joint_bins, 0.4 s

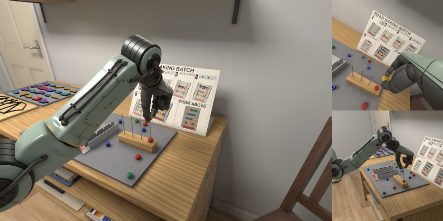R joints 35 17 109 23 -94 -14, 583 -221 923, 3 17 -98, 99 -17 0, 6, tips 20 38 149, 21 73 151, 9 53 81, -13 50 72. Torso joints 636. Base. Camera 90 -430 1208, 85 27 -45, 30 -95 1

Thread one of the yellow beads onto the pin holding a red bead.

128 126 126 128 132 126 0 128 128 128 128 128 128 128 128 128 128 128 128 128 128 128 128
